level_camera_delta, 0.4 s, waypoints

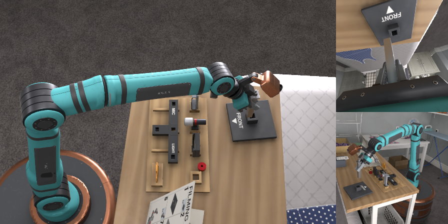R 279 1305 807, 63 77 5, -7 -1 100, 20. Camera 1482, -2 86 51, 100 2 0

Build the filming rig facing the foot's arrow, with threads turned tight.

R522540530501499499481
